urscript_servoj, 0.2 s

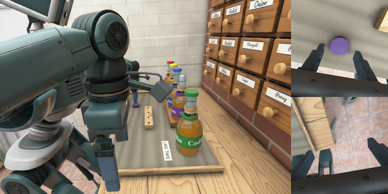R joints 118 81 -95 130 -72 104 -129, 310 -318 234, 0 0 -100, 0 -100 0, 110. L joints 103 92 -117 134 -100 80 -137, 290 354 63, 0 0 -100, 1 -100 0, 60. Torso joints 336. Base. Camera 371 -546 443, -2 93 -38, 100 0 -5
servoj([2.0567, 1.4051, -1.6617, 2.2614, -1.2552, 1.8161, -2.2498]) # right
rq_move(0) # right
servoj([1.7942, 1.6049, -2.0349, 2.3358, -1.7495, 1.4037, -2.3858]) # left
rq_move(117) # left
set_torso([0.336])
set_base([0.000, 0.000, 0.0000])

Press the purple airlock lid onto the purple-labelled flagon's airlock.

servoj([1.7528, 1.5908, -2.0623, 2.3246, -1.7932, 1.3506, -2.3811]) # left
